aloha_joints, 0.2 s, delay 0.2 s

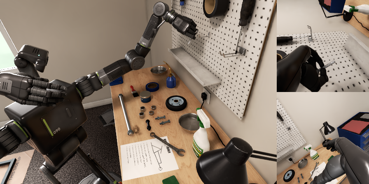R joints 123 43 -46 117 99 -88 115, 285 -52 563, 10 82 -56, 99 -12 1, 96, tips 15 -12 123, 21 106 124, 4 106 125, -13 107 122, -28 104 102. L joints 108 55 -27 51 56 -96 -80, 500 619 505, 53 52 -67, -71 71 0, 0, tips 18 -38 105, 19 -54 108, 6 -45 63, -10 -43 56, -22 -42 51. Torso joints 324. Camera 795 -272 821, -52 65 -56, 83 55 -13
[1.891, 0.960, -0.470, 0.893, 0.974, -1.677, -1.394, 0.00, 0.018, -0.038, 0.105, 0.019, -0.054, 0.108, 0.006, -0.045, 0.063, -0.010, -0.043, 0.056, -0.022, -0.042, 0.051, 2.145, 0.755, -0.799, 2.039, 1.722, -1.532, 2.012, 1.00, 0.015, -0.012, 0.123, 0.021, 0.106, 0.124, 0.004, 0.106, 0.125, -0.013, 0.107, 0.122, -0.028, 0.104, 0.102, 0.324]

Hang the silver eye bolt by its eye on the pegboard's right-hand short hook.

[1.817, 0.985, -0.449, 0.908, 0.996, -1.610, -1.427, 0.00, 0.018, -0.052, 0.098, 0.023, -0.037, 0.095, 0.006, -0.045, 0.063, -0.010, -0.043, 0.056, -0.021, -0.042, 0.051, 2.145, 0.754, -0.799, 2.039, 1.722, -1.532, 2.013, 1.00, 0.015, -0.012, 0.123, 0.021, 0.106, 0.124, 0.004, 0.106, 0.125, -0.013, 0.107, 0.122, -0.028, 0.104, 0.102, 0.324]
